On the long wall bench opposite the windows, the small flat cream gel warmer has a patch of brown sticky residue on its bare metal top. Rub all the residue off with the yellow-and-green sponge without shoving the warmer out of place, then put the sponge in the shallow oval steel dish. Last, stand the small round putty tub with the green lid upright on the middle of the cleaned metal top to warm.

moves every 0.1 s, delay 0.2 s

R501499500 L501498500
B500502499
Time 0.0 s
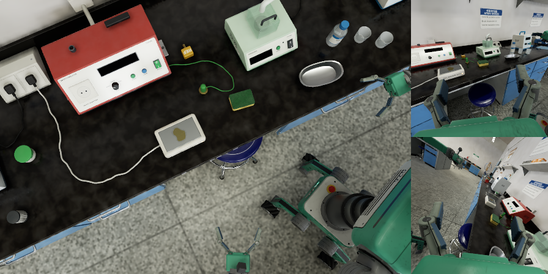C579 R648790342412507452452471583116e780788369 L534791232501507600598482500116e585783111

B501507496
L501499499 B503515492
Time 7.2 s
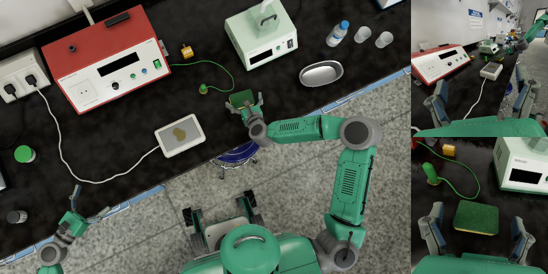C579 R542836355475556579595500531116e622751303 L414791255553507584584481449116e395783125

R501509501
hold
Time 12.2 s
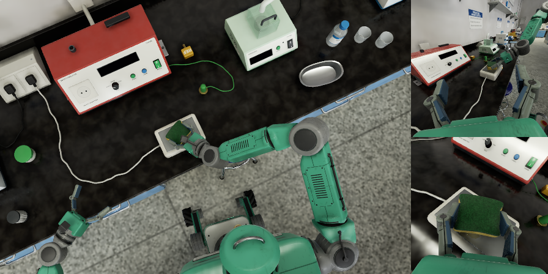C579 R479829317433555550560500580073e584751300 L414791255553507584584481449116e395783125

hold
hold
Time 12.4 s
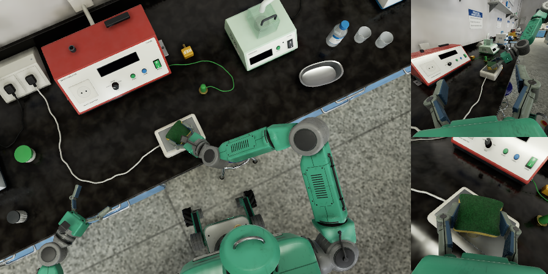C579 R479829317433555550560500580073e584751300 L414791255553507584584482449116e395783125

R489501493
R478501487
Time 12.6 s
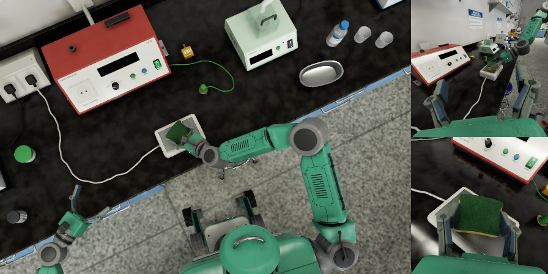C579 R479829317433555550560500580073e584751300 L414791255553507584584482449116e395783125

R481501493
R495501505
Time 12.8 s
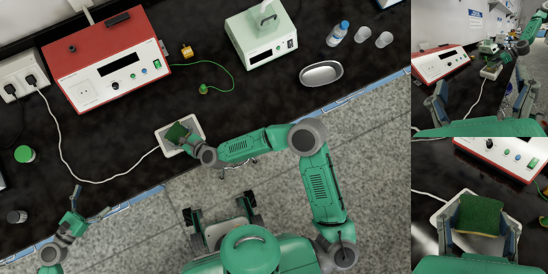C579 R475829315433555550560500580073e582751300 L414791255553507584584482449116e395783125

R516500516
R532500521
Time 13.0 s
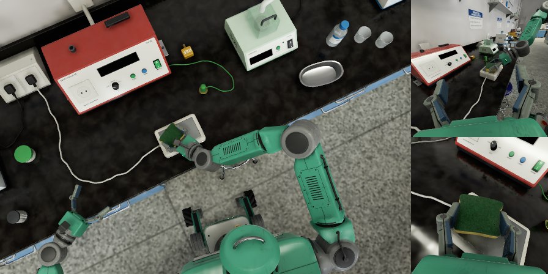C579 R472829314433555550560500580073e578752298 L414791255553507584584481449116e395783125

R541501518e533498508
R538501508e530498506
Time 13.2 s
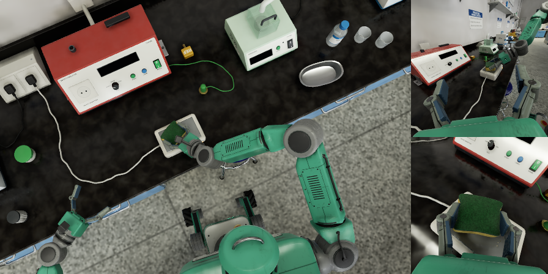C579 R476829318433555550560500580073e580752299 L413791255553507584584481449116e394783125

R520501495e512498502
R499501485e490499498
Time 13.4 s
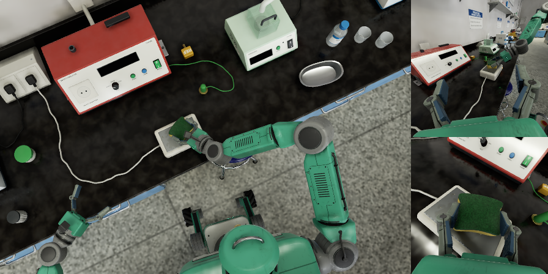C579 R483829321433555550560500580073e588751301 L414791255553507584584482449116e394783125

R476501478e468501493
R461501475e458503490
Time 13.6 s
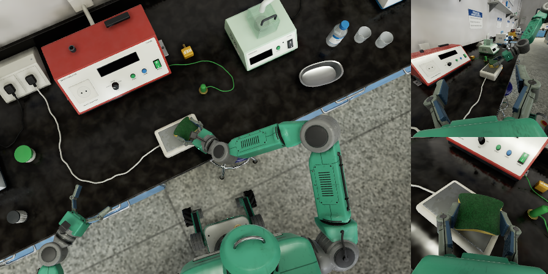C579 R486829320433555550560500580073e592751302 L414791255553507584584482449116e395783125

R458500481e456505488
R464500489e464505489
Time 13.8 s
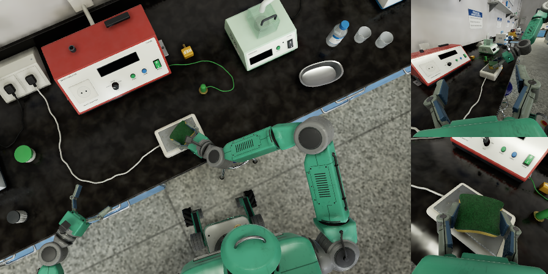C579 R480829315433555550560500580073e587751301 L414791255553507584584482449116e395783125

R481501501e480505494
R499500510
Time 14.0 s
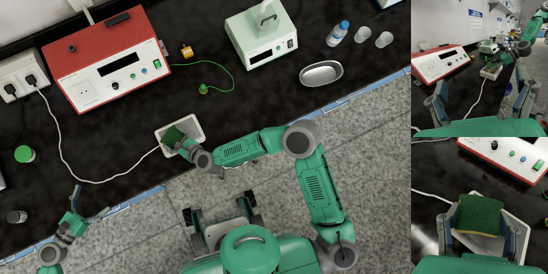C579 R471829312434555550560500580073e578751298 L414791255553507584584481449116e395783125

R519500519
R535500525
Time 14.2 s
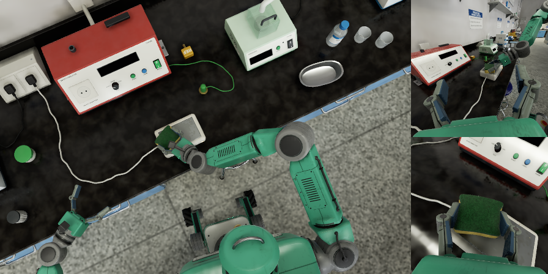C579 R468830312434556550560500580073e574752297 L414791255553507584584481449116e394783125

R546501524
R548501520
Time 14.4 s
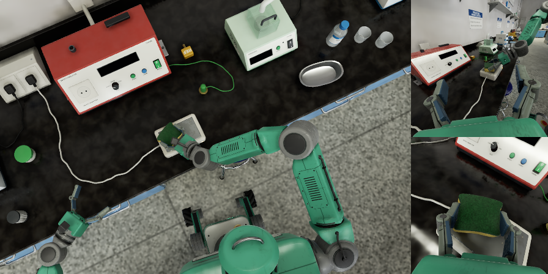C579 R472829317433555550560500580073e577752298 L414791255553507584584481449116e394783125

R541501512
R531501504e523498503
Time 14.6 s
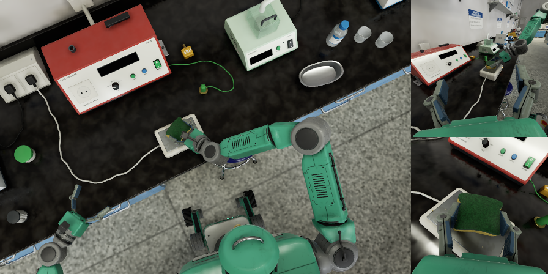C579 R481829321433555550560500580073e586752301 L414791255553507584584482449116e394783125

R514501495e506497500
R498501488e490498498
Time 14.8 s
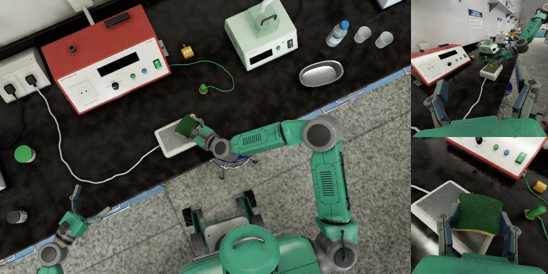C579 R489829324433555550560500580073e594752303 L414791255553507584584482449116e395783125

R481500481e474500496
R468500476e462501493
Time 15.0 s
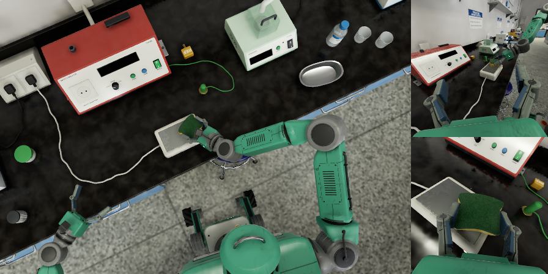C579 R491829322433555550560500580073e597751303 L414791255553507584584482449116e395783125

R458501475e454503490
R455501477e453505488
